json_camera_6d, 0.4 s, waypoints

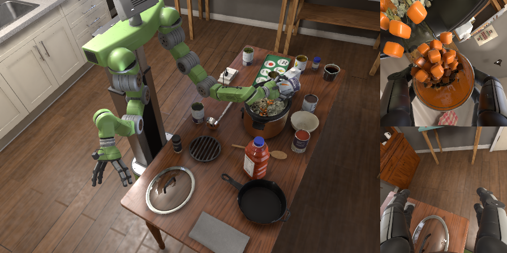R -316 226 1156, 9 99 5, -93 7 35, 126, tips 18 -74 147, 18 74 147, -18 74 147, -18 -74 147. L 502 -206 1496, 84 -23 49, -32 -94 11, 57, tips 18 36 146, 18 -37 147, -18 -39 146, -18 39 146. Base. Camera 1296, -8 -65 -75
{"right": {"position": [-0.316, 0.226, 1.156], "rotation": [-0.349, 0.084, -0.933, -0.933, 0.066, 0.355], "gripper": 0.126, "thumb": [0.018, -0.074, 0.147], "index": [0.018, 0.074, 0.147], "middle": [-0.018, 0.074, 0.147], "ring": [-0.018, -0.074, 0.147]}, "left": {"position": [0.502, -0.206, 1.496], "rotation": [-0.432, 0.251, 0.866, -0.319, -0.941, 0.114], "gripper": 0.057, "thumb": [0.018, 0.036, 0.146], "index": [0.018, -0.037, 0.147], "middle": [-0.018, -0.039, 0.146], "ring": [-0.018, 0.039, 0.146]}, "base": [0.000, 0.000, 0.000]}

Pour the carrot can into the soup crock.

{"right": {"position": [-0.317, 0.226, 1.156], "rotation": [-0.349, 0.083, -0.933, -0.933, 0.066, 0.355], "gripper": 0.126, "thumb": [0.018, -0.074, 0.147], "index": [0.018, 0.074, 0.147], "middle": [-0.018, 0.074, 0.147], "ring": [-0.018, -0.074, 0.147]}, "left": {"position": [0.482, -0.223, 1.470], "rotation": [-0.140, 0.236, 0.962, -0.502, -0.854, 0.137], "gripper": 0.042, "thumb": [0.018, 0.018, 0.142], "index": [0.018, -0.012, 0.141], "middle": [-0.018, -0.014, 0.141], "ring": [-0.018, 0.013, 0.141]}, "base": [0.000, 0.000, 0.000]}
